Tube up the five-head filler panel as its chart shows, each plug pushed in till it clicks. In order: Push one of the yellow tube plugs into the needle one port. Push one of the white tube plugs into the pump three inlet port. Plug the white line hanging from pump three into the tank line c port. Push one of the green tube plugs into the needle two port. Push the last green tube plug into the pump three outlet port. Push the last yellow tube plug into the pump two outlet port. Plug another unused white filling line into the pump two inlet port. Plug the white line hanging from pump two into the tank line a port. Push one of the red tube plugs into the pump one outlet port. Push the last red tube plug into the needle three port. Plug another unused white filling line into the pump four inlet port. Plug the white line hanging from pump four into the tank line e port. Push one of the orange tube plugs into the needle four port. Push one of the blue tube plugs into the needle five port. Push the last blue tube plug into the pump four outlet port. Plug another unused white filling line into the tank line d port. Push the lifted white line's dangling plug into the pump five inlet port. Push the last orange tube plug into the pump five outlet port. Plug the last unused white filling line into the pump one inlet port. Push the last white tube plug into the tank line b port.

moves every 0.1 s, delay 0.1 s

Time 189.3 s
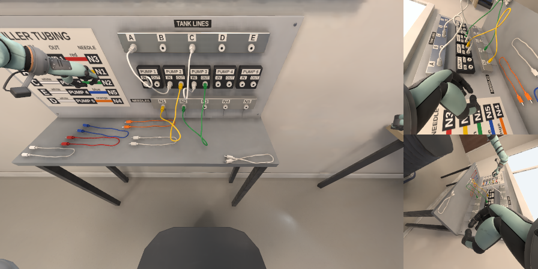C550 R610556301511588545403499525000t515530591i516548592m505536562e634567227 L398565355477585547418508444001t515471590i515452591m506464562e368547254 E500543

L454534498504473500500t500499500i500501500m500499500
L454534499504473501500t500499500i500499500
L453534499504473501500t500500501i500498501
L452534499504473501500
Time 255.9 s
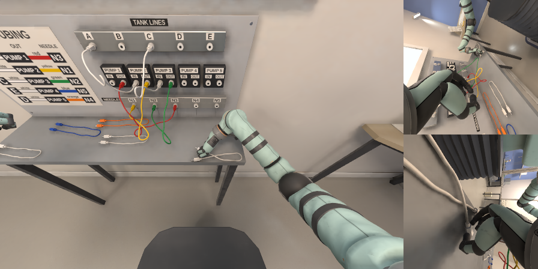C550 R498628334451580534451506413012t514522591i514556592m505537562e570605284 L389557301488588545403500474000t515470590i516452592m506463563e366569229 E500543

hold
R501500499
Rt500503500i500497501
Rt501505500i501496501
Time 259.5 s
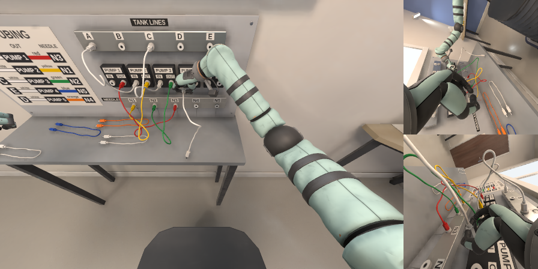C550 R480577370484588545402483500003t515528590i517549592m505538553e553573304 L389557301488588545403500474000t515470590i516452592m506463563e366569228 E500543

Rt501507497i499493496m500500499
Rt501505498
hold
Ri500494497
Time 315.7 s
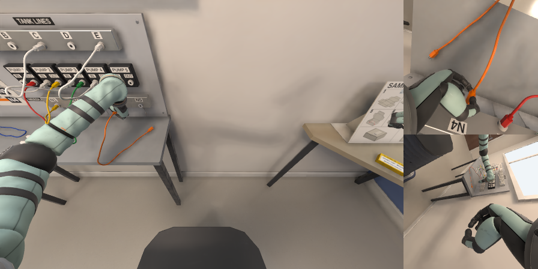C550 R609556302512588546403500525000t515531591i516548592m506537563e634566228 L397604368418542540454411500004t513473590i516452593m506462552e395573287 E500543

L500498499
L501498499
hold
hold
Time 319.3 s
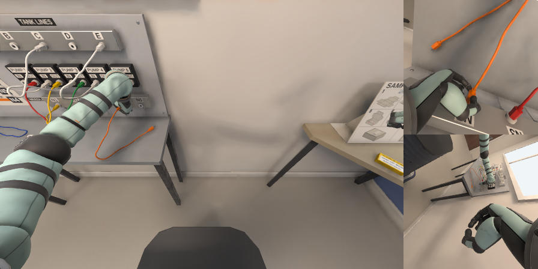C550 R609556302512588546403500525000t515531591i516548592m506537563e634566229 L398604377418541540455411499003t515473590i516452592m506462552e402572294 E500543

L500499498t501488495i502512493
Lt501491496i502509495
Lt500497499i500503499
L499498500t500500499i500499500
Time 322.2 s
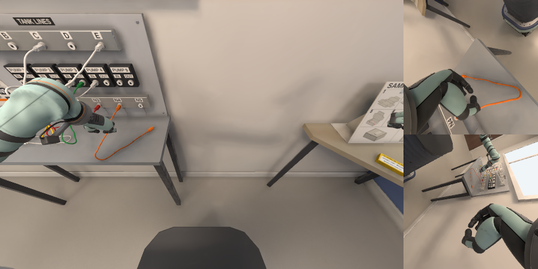C550 R609556302512588546403500525000t515531591i516548592m506537563e634566228 L409588324446580527420461456001t515472590i516453591m506463562e369567251 E500543

L480472467513485482500t500496499i500503499m500500499e490509446
L477470468513486484500t500498500i500499500m500500501e497519450
L476470468512487487500e502523458
L478473472510489491500
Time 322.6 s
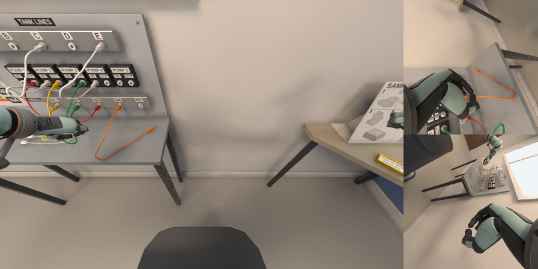C550 R609556302512588546403500525000t515531591i516548592m506537563e634566229 L400576310460585535425491435000t515469590i516453591m506463562e367575230 E500543

L483479478507492494500
L490487487503496497500
hold
L499499499500499500500
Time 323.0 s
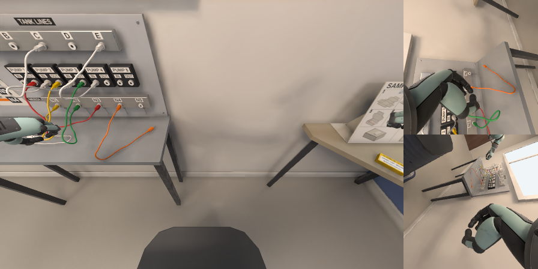C550 R609556302512588546403500525000t515531591i516548592m506537563e634566229 L396570305463585538429500430000t515469590i516452591m506463563e368578224 E500543

hold
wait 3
L500498499
hold
hold
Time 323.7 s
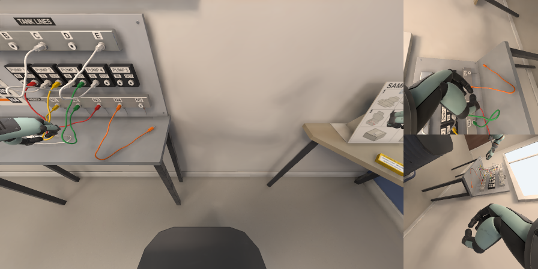C550 R609556302512588545403500525000t515531591i516548592m506537563e634566228 L395571305463585537430500429000t515469590i516452591m506463563e368577224 E500543

L500499499
B500503500
B500508500
B500515500
B500522500
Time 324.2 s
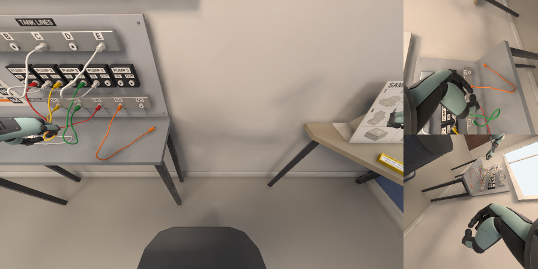C550 R608557302511588546403499525000t515531591i516548592m506537563e632566228 L395570305462585537430500429000t515469590i516452591m506463563e366578224 E500543

B500529500
B500534500
B500540499
B499545499
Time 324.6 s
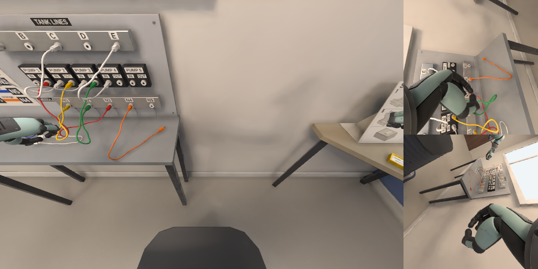C550 R608556302512588546403500525000t515531591i516548592m506537563e633566228 L395571305463585537430500429000t515469590i516452591m506463563e367578224 E500543

B499550500
B500554500
B500559500
B500562500
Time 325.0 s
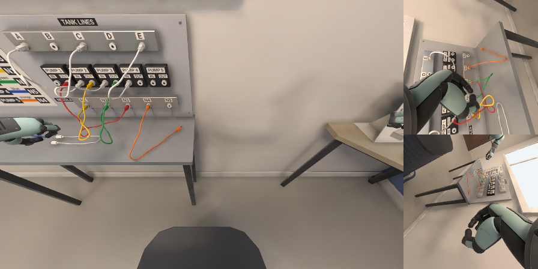C550 R608556302511588546403500525000t515531591i516548592m506537563e633566229 L395570305462585537430500429000t515469590i516452591m506463563e367578224 E500543

B500565499
B499568499
B499570500
B500571500
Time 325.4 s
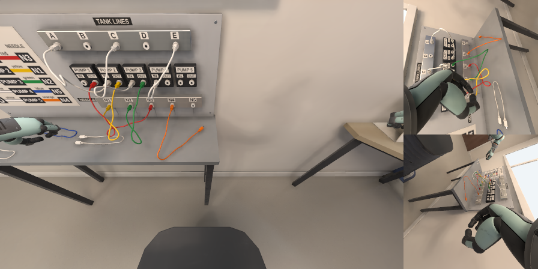C550 R609556302512588546403500525000t515531591i516548592m506537563e634566228 L395571305463585537430500429000t515469590i516452591m506463563e368577224 E500543

B500573500
B499572499
B500571499
B500571500
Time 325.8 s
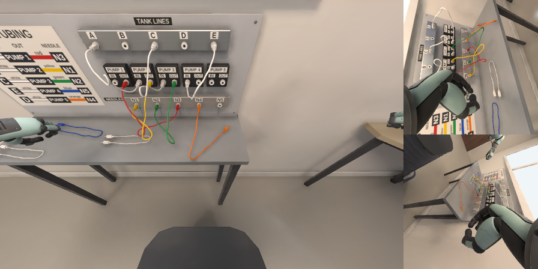C550 R609556302512588546403500525000t515531591i516548592m506537563e634566228 L396571305463585537430500429000t515469590i516452591m506463563e368578224 E500543

L501498499 B499569500
B499567499
B500565499
B500561500
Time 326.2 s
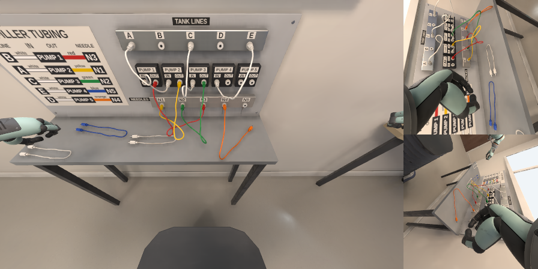C550 R609556302512588546403500525000t515531591i516548592m506537563e634566229 L396571305463585537430500429000t515469590i516452591m506463563e368577224 E500543

B500557500
B500553500
B499549500
B499543500
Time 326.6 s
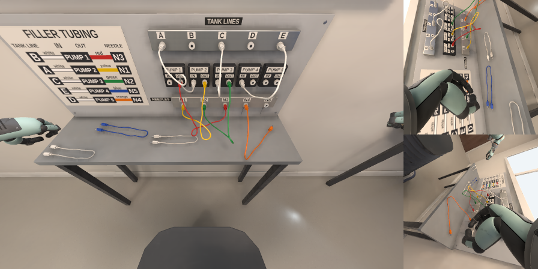C550 R609556302512588545403500525000t515531591i516548592m506537563e634566228 L396571305463585537430500429000t515469590i516452591m506463563e368577223 E500543

B500538500
B500532500
B500526499
B500520499
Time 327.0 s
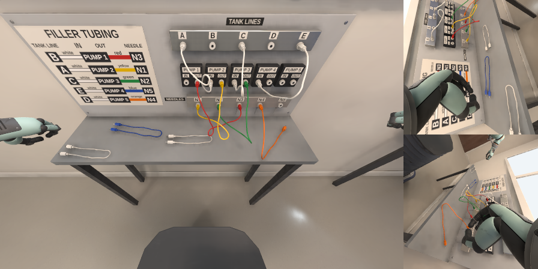C550 R609556302512588546403500525000t515531591i516548592m506537563e635566228 L396571305463585537430500429000t515469590i516452591m506463563e369577224 E500543

B500514500
B500507500
hold
hold
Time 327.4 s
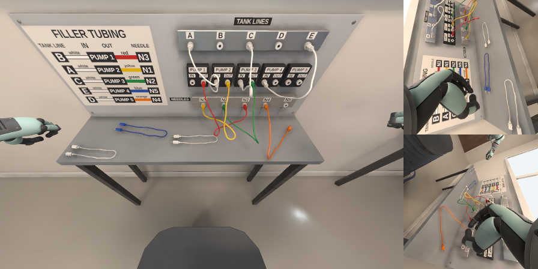C550 R609556302512588546403500525000t515531591i516548592m506537563e635566228 L396571305463585537430500429000t515469590i516452591m506463563e369577224 E500543

hold
hold
hold
hold
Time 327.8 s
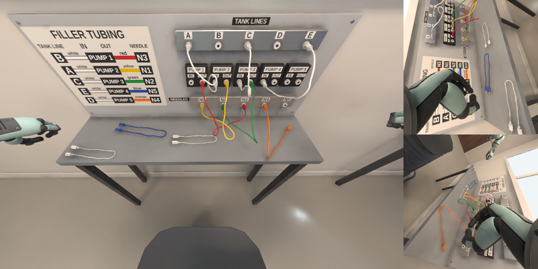C550 R609556302512588545403500525000t515531591i516548592m506537563e634566228 L396571305463585537430500429000t515469590i516452591m506463563e368577224 E500543

hold
hold
L501507513501497500500t500503500i499497500
L500517528502494499500t500509501i499491500
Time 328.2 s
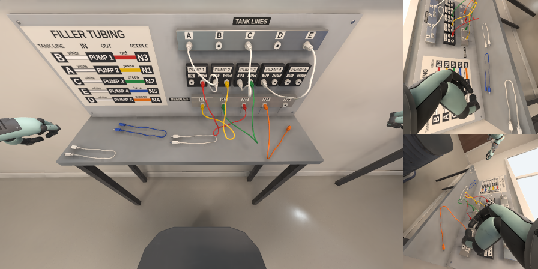C550 R609556302512588546403500525000t515531591i516548592m506537563e634566229 L396572307462585537431501428000t515470590i515451591m506463563e368578225 E500543

L499524539504490499500i499492500e507517525
L499529546505487499500e511523530
L500530549506484499500t500502500e516526534
L501530548507482499500e521528535
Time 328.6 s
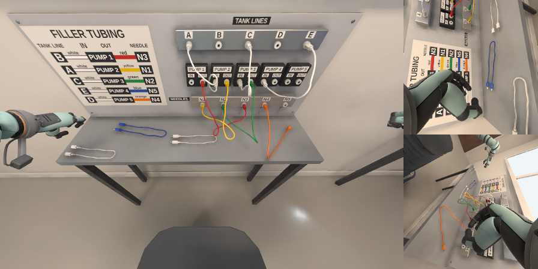C550 R609556302512588545403500525000t515531591i516548592m506537563e634566228 L395585326457584534446506416012t515478591i514443592m506463563e372586238 E500543

L501531547507482499500e526531535
L501532547507482500500
L501534547507483501500
L501536544507485501500
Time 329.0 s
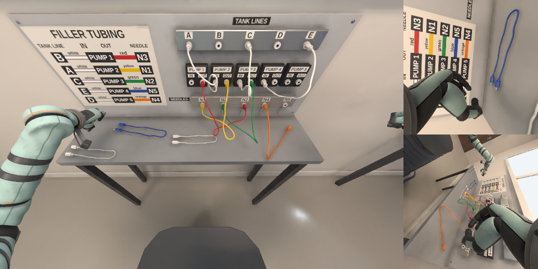C550 R609556302512588546403500525000t515531591i516548592m506537563e634566228 L395599347449581528470514405012t515478591i514443592m506463563e384598253 E500543

L501538535506488501500
L501538524504492501500
L500532516
L499524510
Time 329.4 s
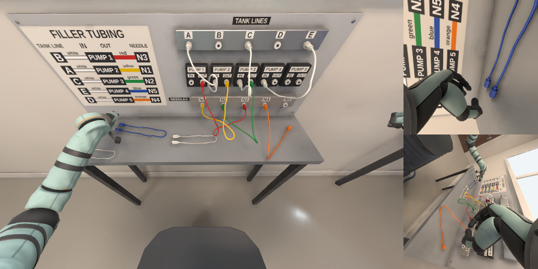C550 R609556302512588546403500525000t515531591i516548592m506537563e634566228 L395616359445580525483519403012t515478591i514443592m506463563e393604258 E500543

L499515505501500501500
L500507502
hold
hold
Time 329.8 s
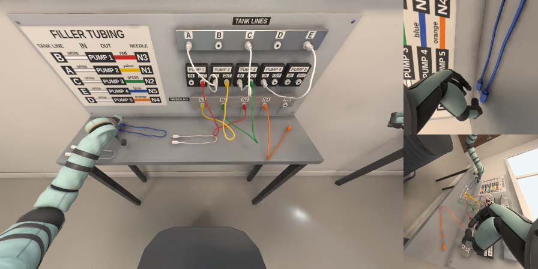C550 R609556302512588546403500525000t515531591i516548592m506537563e634566228 L395620361444579526482519403012t515478591i514443592m506463563e394605259 E500543

L499499499
hold
L499500499
L498506500500500499500
L497513501
L498514500500499499500
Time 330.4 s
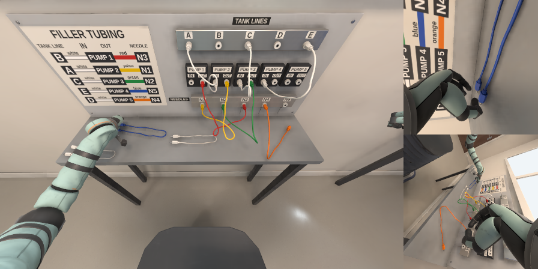C550 R609556302512588546403500525000t515531591i516548592m506537563e634566228 L394623362445579526483519403012t515478591i514443592m506463563e394606258 E500543

L499512499
L499509499500500500500
L500505499
hold
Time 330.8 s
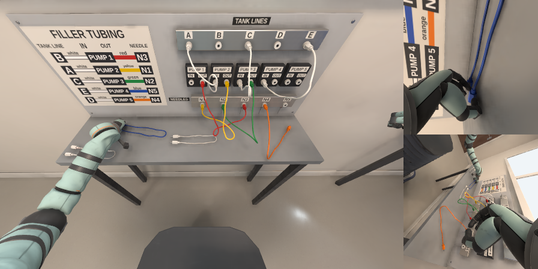C550 R609556302512588546403500525000t515531591i516548592m506537563e634566228 L394628362445580525483519403011t513477590i514443592m506463563e395607258 E500543

L499502500t502502501
Lt502498501i500503500
Lt502496501i500505500
hold
Li501505500
